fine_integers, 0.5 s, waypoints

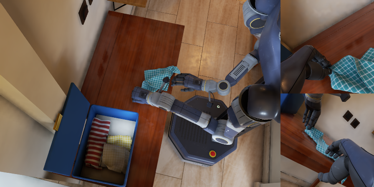R 300 -12 8, 58 -4 -82, 82 -5 58, 57, tips 15 11 125, 21 83 125, 4 84 125, -12 83 122, -28 84 109. L 494 84 30, 14 -26 -96, -98 10 -17, 0, tips 13 -41 125, 21 -51 126, 4 -49 126, -12 -47 122, -28 -49 109. Base. Camera 401 558 1233, 7 -37 -93, -97 -23 2
29966,-1181,792,19207,18024,5683,5740,1487,1078,12456,2102,8285,12515,371,8350,12514,-1243,8346,12186,-2758,8370,10885,49352,8382,2991,20174,-22747,4409,0,1265,-4142,12483,2105,-5057,12570,398,-4855,12612,-1249,-4717,12180,-2761,-4892,10922,0,0,0

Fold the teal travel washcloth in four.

31610,109,705,19548,15573,4412,5773,1497,1032,12454,2098,8317,12514,375,8369,12509,-1239,8377,12186,-2756,8531,10885,49371,8388,2969,20138,-22797,4346,0,1891,-7501,10790,1914,-3218,11702,493,-3830,12064,-1249,-4790,12178,-2757,-4967,10921,3,32,1
